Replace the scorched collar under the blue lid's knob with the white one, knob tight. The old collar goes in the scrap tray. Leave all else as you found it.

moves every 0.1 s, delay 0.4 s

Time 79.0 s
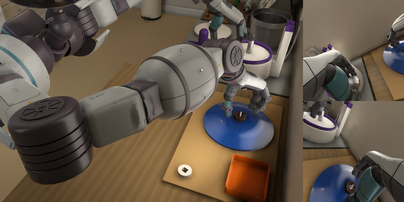C540 R566652416499600501596500530064t522516653i529600655m506600655e456590330 L563631482500600500402500520039t522472653i531414654m506413655e516604598

Rt500504500i500495500m500495500
Rt500504500i500495500m500495500
Rt500505500i500495500m500495500
Rt500505500i500495500m500495500
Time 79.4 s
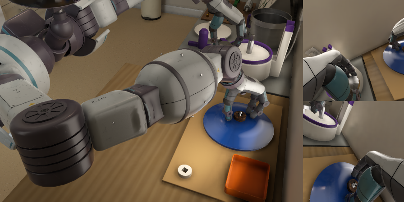C540 R566655416500600501596500530054t522519653i529594655m506594654e456591330 L563631482500600500402500520039t522472653i531414654m506413655e516604598

Rt500505500i500495500m500495500
Rt500505500i500495500m500495500
Rt500506500i500494500m500495500
Rt500506500i500494500m500495500
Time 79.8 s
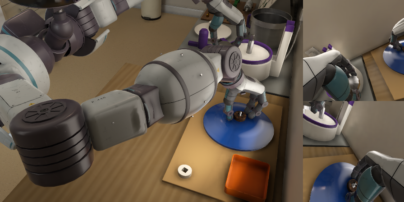C540 R566655416500600501596500530044t522523654i529588655m506588654e456591330 L563631482500600500402500520039t522472653i531414654m506413655e516604598

Rt500506500i500494500m500495500
Rt500502500i500493500m499500500
R500501499t500507498i500496498m500499499
R500495499t500512497i500493497m500497498
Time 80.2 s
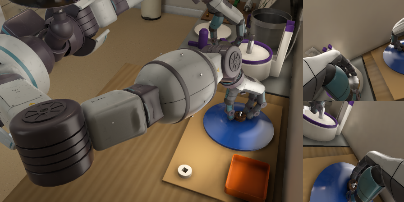C540 R566655416500600501596500530034t522528654i529583655m506582654e456591330 L563631482500600500402500520039t522472653i531414654m506413655e516604598

R500487499t501517496i500491497m500495498e499498500
R499476499499499500500t501511498i500493498m500497499
R499472498
R498475491500496500500
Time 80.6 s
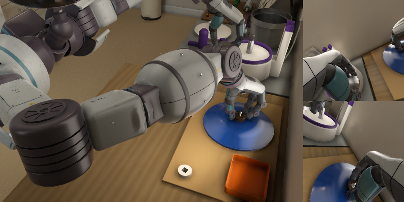C540 R566655416500600501596500530031t521530654i529581655m506581654e456591330 L563631482500600500402500520039t522472653i531414654m506413655e516604598

R497485482500493501500
R497494469500489501500e485514484
R496501459500485500500e483523480
R494504450501482500500t501512497i500492498e479529477
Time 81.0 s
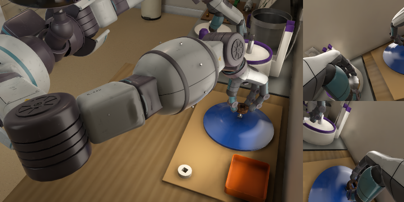C540 R566646415500600500595500530030t521531653i530581655m505581654e455588330 L563631482500600500402500520039t522472653i531414654m506413655e516604598

R493504445501480501500t501514497i500491498m500496499e480527480
R493505443500479501500t501515497i500490498e484526484
R494504444500479500500e488524488
R494505448500481501500e492519492
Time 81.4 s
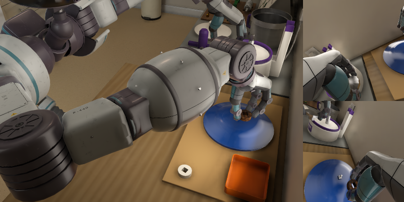C540 R564643400500600500587501548030t521531653i530581654m506581654e449593324 L563631482500600500402500520039t522472653i531414654m506413655e516604598

R494504453499483501500t502514497m501495498e498515496
R496507464499486501500e499511498
R497512474499490501500e501510499
R499517485499494501500e500510499
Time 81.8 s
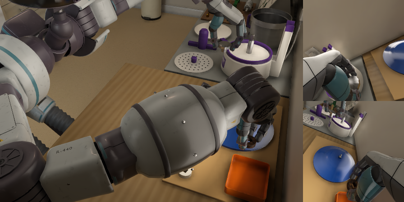C540 R561644379500600500571500570029t521531653i530581655m505581654e441604317 L563631482500600500402500520039t522472653i531414654m506413655e516604598

R499518493e500508499
R500512497500499500500e499505499
hold
hold
